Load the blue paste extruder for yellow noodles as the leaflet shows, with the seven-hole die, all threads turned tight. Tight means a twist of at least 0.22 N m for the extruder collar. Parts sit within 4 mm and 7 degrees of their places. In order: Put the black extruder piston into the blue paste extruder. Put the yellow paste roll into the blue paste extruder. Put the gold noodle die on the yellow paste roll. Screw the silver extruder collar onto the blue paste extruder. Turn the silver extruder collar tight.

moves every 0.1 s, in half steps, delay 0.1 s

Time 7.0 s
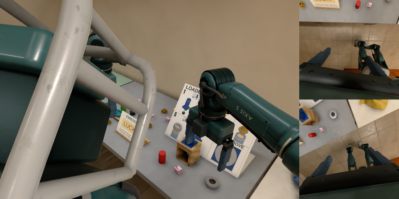C530 R542605360500600501554501416110e567561290 L469596403501600500555500416110e395557393

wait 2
B501502500
B501504501
B502506501
B502508501
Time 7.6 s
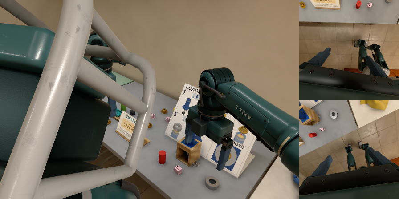C530 R542605362500600501554501416110e567561291 L468596404501600500555500417110e395557393

B503511502
B504512502
B504514502
B504516503
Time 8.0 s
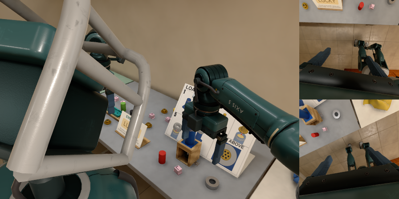C530 R540605367500600501554501416110e565561296 L466596409501600500556500417110e393557397

B505518503
B506519503
B507521504
B507523504
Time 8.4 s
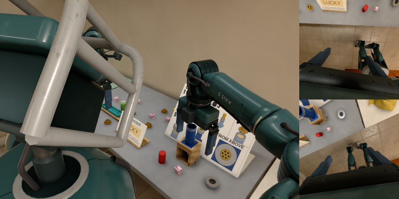C530 R537605376500600501555501417110e563561304 L462596417501600500556500417110e389557404

B507524504
B507526504
B508528505
B509529505
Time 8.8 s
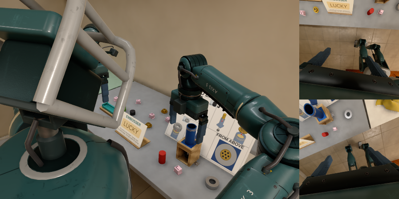C530 R532605387500600501556501417110e560561316 L457596428501600500557500418110e385557414

B509530505
B509532505
B509533506
B510534506
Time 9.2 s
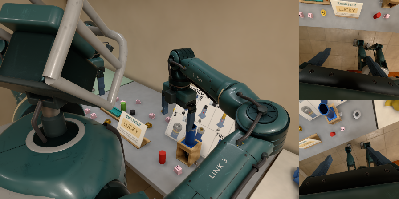C530 R527605402500600501558501418110e555561331 L451596441501600500559500419110e379557426

B511535506
B511536506
B511537506
B511537506
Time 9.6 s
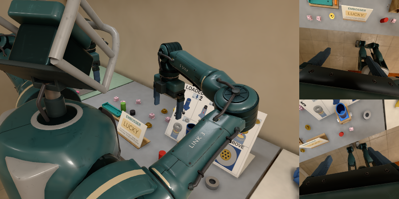C530 R520605419500600501559501419110e550561348 L444596457501600500560500420110e372557440

B511538506
B511539507
B511540507
B511540507
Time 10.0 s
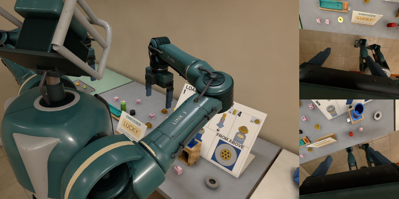C530 R512605437500600501561501421110e543561367 L435596473501600500562500421110e364557455

B512540506
B512540506
B512540507
B512540507
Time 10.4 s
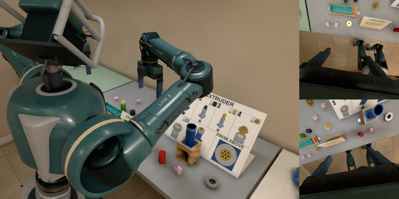C530 R504605456500600500562501422110e536561386 L426596490501600500563500423110e355557470

B512540507
B511540507
B511540507
B511539506
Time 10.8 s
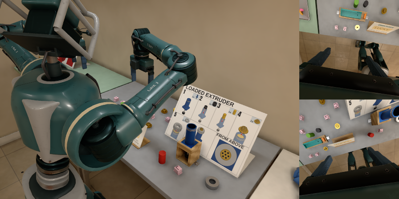C530 R495605474500600500564501423110e529561405 L416596507501600500565500424110e346557486

B511538506
B511538506
B511538507
B511537507
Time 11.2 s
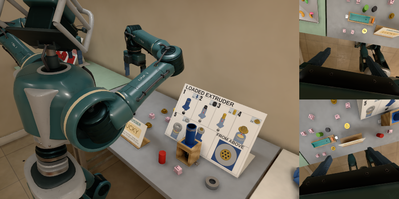C530 R486605491500600501565501424110e521561423 L407596523501600500566500425110e337557500

B511535506
B510534505
B510534505
B510533506
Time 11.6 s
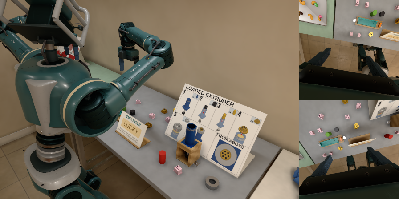C530 R479605505500600500567501425110e514561440 L399596535501600500568500426110e328557513

B509531506
B508529505
B508528504
B508527504
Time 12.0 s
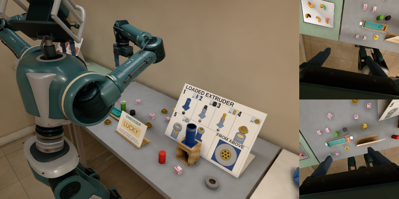C530 R470605521500600500568501427110e507561455 L390596550501600500569500428110e320557525

B508526504
B507524504
B506522504
B506520504
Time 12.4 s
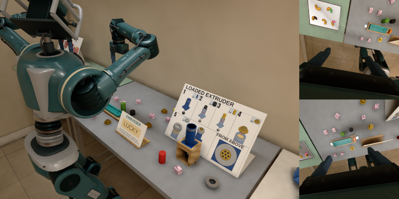C530 R464605532500600500569501427110e502561466 L383596560501600500570500428110e314557534

B506518503
B505517503
B504515503
B504513502
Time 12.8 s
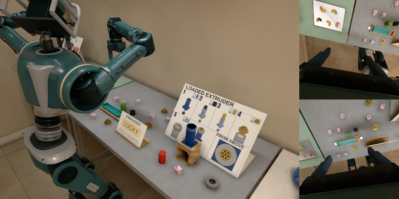C530 R459605540500600500570501428110e498561475 L378596567501600500571500429110e309557541

B503511502
B503509502
B502507501
B502506500
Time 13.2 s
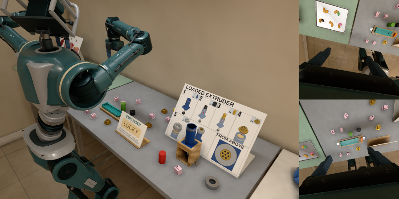C530 R456605544500600500570501429110e495561480 L375596571501600500571500430110e306557545

hold
hold
hold
hold
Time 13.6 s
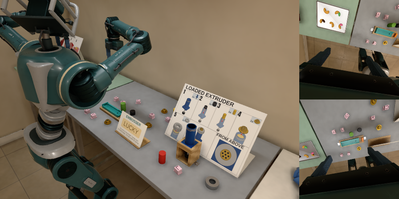C530 R456605545500600500570501429110e494561482 L375596572501600500571500430110e305557547

hold
hold
R507514496500508500460
R516532492500516500460
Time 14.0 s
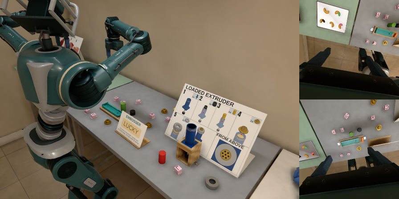C530 R456606545500600501570501428110e494561482 L375596572501600500571500430110e305557547

R529556486500522500460
R539574483500526500460
R544586480500530500463
R546592478500530500500
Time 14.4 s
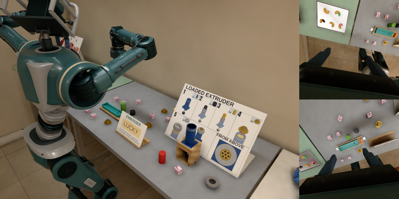C530 R463619542500600501555501417077e500566479 L375596572501600500571500430110e305557547

R546596478500530500500
R544598480500530500500
R539600483500528500500
R533602485500528500500
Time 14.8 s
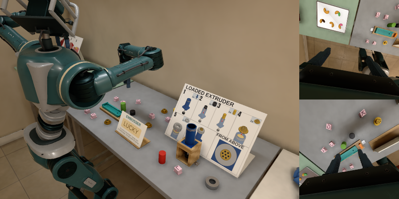C530 R473641538500600501535501406053e508576473 L375596572501600500571500430110e305557547

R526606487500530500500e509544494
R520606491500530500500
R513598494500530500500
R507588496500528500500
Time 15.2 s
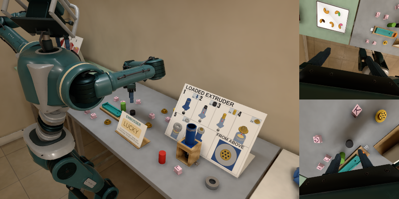C530 R478664535500600500513500401053e510586471 L375596572501600500571500430110e305557546

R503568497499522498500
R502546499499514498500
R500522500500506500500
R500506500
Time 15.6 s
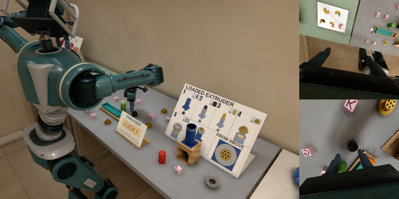C530 R479677535500600499498499400053e509595473 L375596572501600500571500430110e305557546

hold
hold
R502486499
R505472495
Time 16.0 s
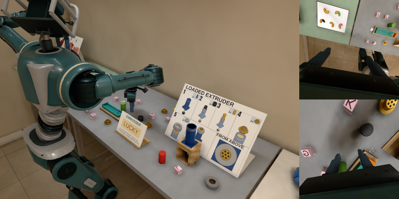C530 R479677535500600499498499400053e509595473 L375596572501600500571500430110e305557546

R521466476
R536474457
R543496449
R539518452500500500500
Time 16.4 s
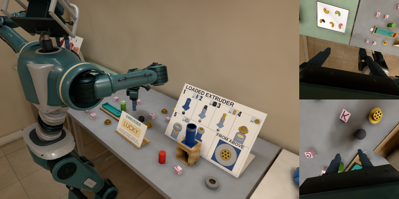C530 R484671529500600500498500400053e513591466 L375596572501600500571500430110e305557547

R524530467
R510530485
R503520497
R502508499
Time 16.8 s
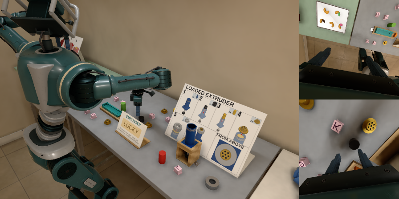C530 R489677523500600500498500400053e517593459 L375596572501600500571500430110e305557546

hold
hold
R508498490
R517498479
R522500475502500499500
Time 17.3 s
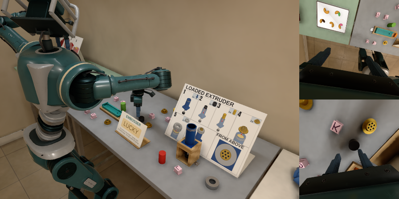C530 R490677522500600500498500400053e517594459 L375596572501600500571500430110e305557546

R519500476
R510500485
hold
hold
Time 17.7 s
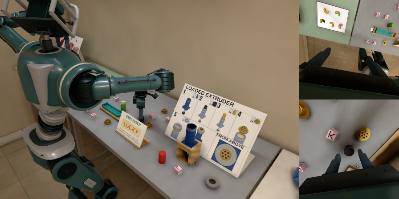C530 R494677517500600501498501400053e519593453 L375596572501600500571500430110e305557546

R500502500500500500494
R500506500
R500508500
R500510500498500501500
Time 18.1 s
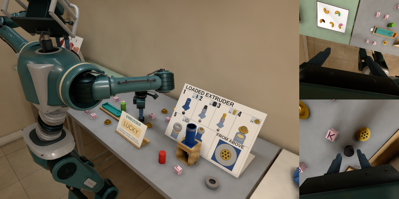C530 R494678517500600501498501400047e519593453 L375596572501600500571500430110e305557546

R500512500
R502512499
R502510501
R501510502
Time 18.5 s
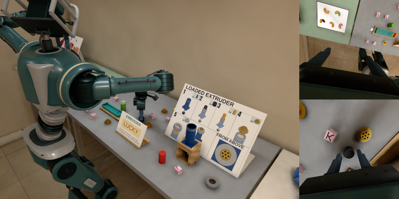C530 R494681517500600500498500400047e519595454 L375596572501600500571500430110e305557546

R500512500
R500512500
R500512500
R500512500
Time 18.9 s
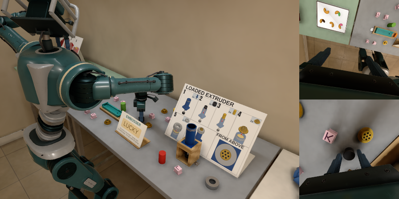C530 R494683517500600500498500400047e518596454 L375596572501600500571500430110e305557546

R502508499
hold
hold
R500500500500500500483
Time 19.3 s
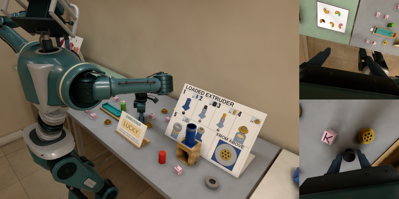C530 R494685517500600500498500400047e518597455 L375596572501600500571500430110e305557546

hold
hold
hold
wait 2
R500484500
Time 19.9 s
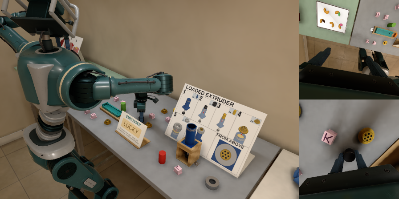C530 R494685517500600500498500400034e518597455 L375596572501600500571500430110e305557546

R500466500
R501442498500504500500
R503426495498506501500e509452485
R510412489498506501500
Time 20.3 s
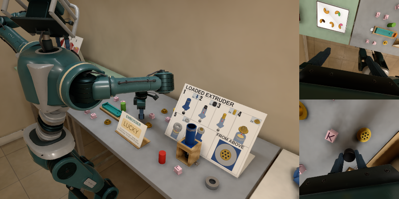C530 R494677517500600500497500400034e519593453 L375596572501600500571500430110e305557546

R516404481498506501500
R523406469500506500500
R531412459500506500500
R538422449498506501500
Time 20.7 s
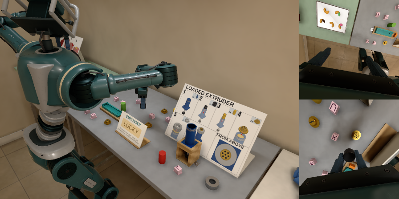C530 R498657513500600500492500400034e521582445 L375596572501600500571500430110e305557546

R543430443498506501500
R547440436
R554448430500506500500
R557458425498508501500e492490415
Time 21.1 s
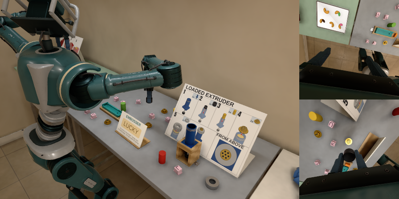C530 R507641500500600500488500401034e522576428 L375596572501600500571500430110e305557547

R558466423498506501500e488496414
R558472423500506500500e484506417
R560478422500506500500e481512420
R562484420498506499500
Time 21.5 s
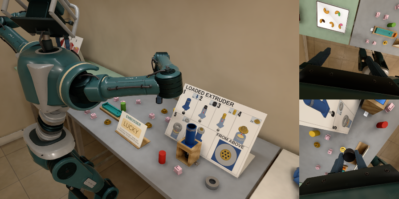C530 R519633483500600500483500401034e520576408 L375596572501600500571500430110e305557547

R561488418498506499500
R561490418500506500500
R562494420500506500500
R563498419499506498500
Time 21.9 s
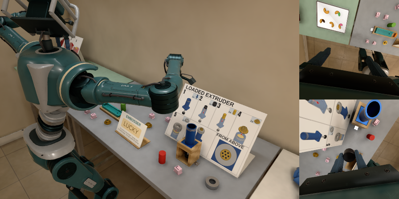C530 R533630465500600500479500402034e515581393 L375596572501600500571500430110e305557547

R562500420499506498500
R556502423498506501500
R549504435498506501500
R537510453
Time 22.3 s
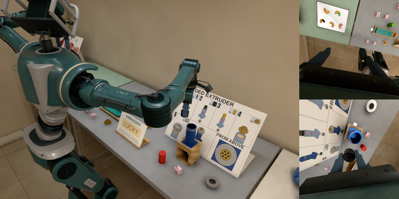C530 R546630447500600500474500403034e509585383 L375596572501600500571500430110e305557547

R521514472499504498500
R509510487
hold
hold
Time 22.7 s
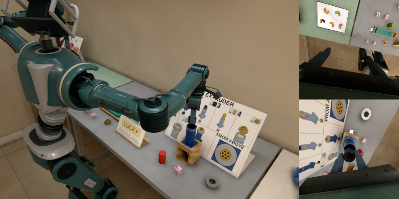C530 R551632440500600500472500404034e507587381 L375596572501600500571500430110e305557547

hold
R500502500
R499506498
R499510498
R499512498
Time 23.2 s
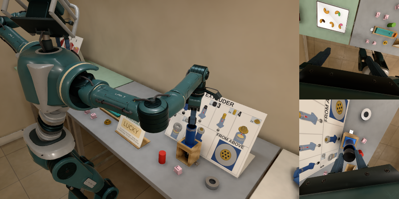C530 R551633440500600500472500404034e507587380 L375596572501600500571500430110e305557546

R499512498
R499512498
R500510500
R500510500
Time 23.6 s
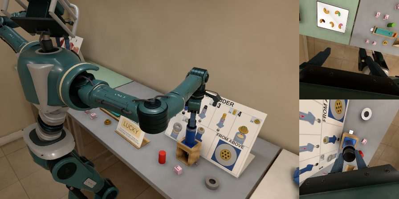C530 R551636439500600499472500404034e507587380 L375596572501600500571500430110e305557546

R500512500
R500512500
R500510500
R500510500
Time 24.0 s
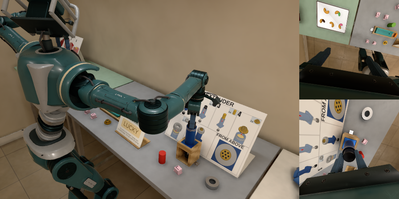C530 R551638440500600500472500404034e507587380 L375596572501600500571500430110e305557546

hold
hold
R500500500500500500515
hold
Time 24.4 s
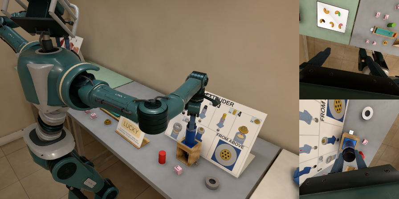C530 R551639440500600500472500404034e507588380 L375596572501600500571500430110e305557546

hold
hold
hold
R499490502
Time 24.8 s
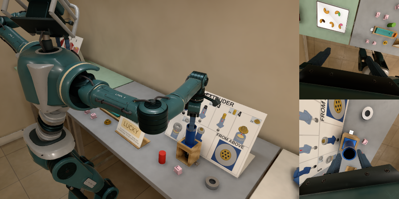C530 R551639439500600500472500404049e507588380 L375596572501600500571500430110e305557546

R499476504
R490472523502502499500
R476480552500506500503
R468490575500506500500e525476541
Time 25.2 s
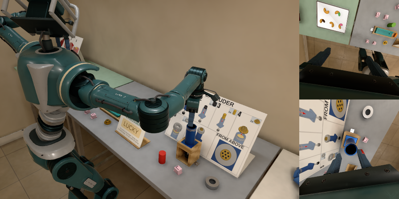C530 R550635443500600500470500404049e508587381 L375596572501600500571500430110e305557546

R462496591500506500500
R459498594500508500500
R459500594501506502500
R463500597501506502500
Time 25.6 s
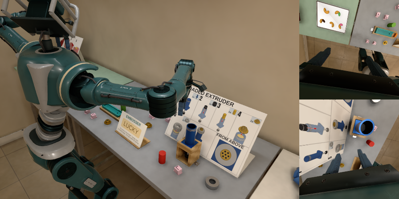C530 R541634463500600500466500406052e514582391 L375596572501600500571500430110e305557547

R470500599502506499500
R477500599502506499500e523474589
R483500602500506500500
R494498603500506500500
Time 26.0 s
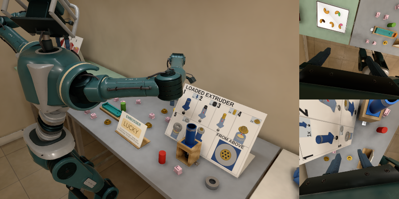C530 R535634485500600500461500408052e520577409 L375596572501600500571500430110e305557547

R502500603502506499500
R514500602502506499500
R525500601502506499500
R534502597501506498500
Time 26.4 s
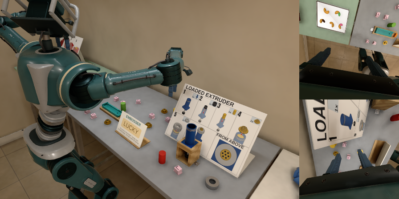C530 R537634508499600500457500410052e522575432 L375596572501600500571500430110e305557546

R543508592501506498500
R540532574502506499500
R530568550502506499500
R520592530499506498500
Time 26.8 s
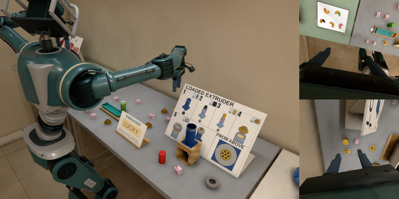C530 R544639526499600500452500412052e518578454 L375596572501600500571500430110e305557546

R515602517499506498500
R508598508501506498500
R505592503501506498500
R502572501502506499500
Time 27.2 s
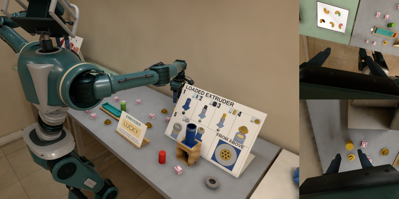C530 R546660529500600500448500415052e515590463 L375596572501600500571500430110e305557546

R500550500
R502528499
hold
R500502500
